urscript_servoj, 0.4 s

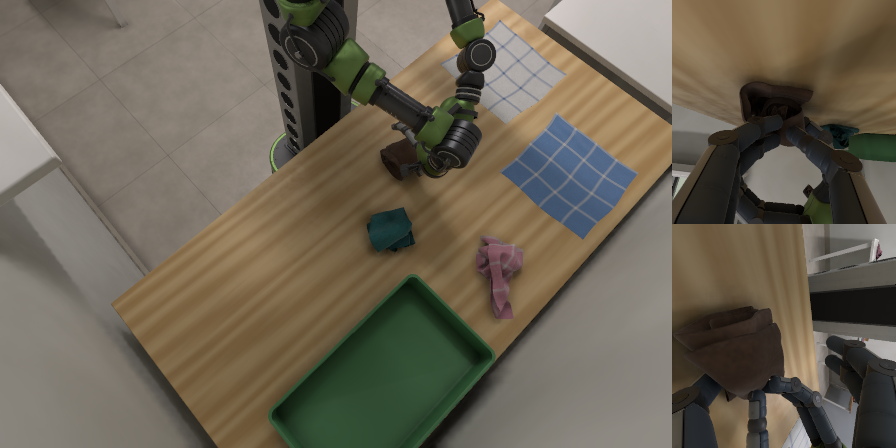R joints -17 3 74 6 -86 -152, 321 -80 844, -76 17 -63, -61 12 78, 96, tips 0 -60 145, 12 54 146, -12 53 147. L joints -19 -13 77 80 -31 148, 347 -44 832, -14 -78 -61, 98 -18 0, 4, tips 0 11 146, 12 -10 146, -12 -10 147. Torso joints 784. Base. Camera 587 -572 1750, -24 23 -94, 68 73 1
servoj([-0.2982, 0.0558, 1.2844, 0.1008, -1.5076, -2.6493]) # right
rq_move(61) # right
set_thumb([0.000, -0.060, 0.145]) # right
set_index([0.012, 0.054, 0.146]) # right
set_middle([-0.012, 0.053, 0.147]) # right
servoj([-0.3273, -0.2313, 1.3433, 1.3891, -0.5424, 2.5837]) # left
rq_move(247) # left
set_thumb([0.000, 0.011, 0.146]) # left
set_index([0.012, -0.010, 0.146]) # left
set_middle([-0.012, -0.010, 0.147]) # left
set_torso([0.784])
set_base([0.000, 0.000, 0.0000])

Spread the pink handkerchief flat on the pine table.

servoj([-0.3390, -0.0357, 1.4555, 0.0133, -1.4315, -2.5946]) # right
rq_move(68) # right
set_thumb([0.000, -0.056, 0.145]) # right
set_middle([-0.012, 0.054, 0.147]) # right
rq_move(246) # left
set_base([0.000, 0.000, 0.0001])
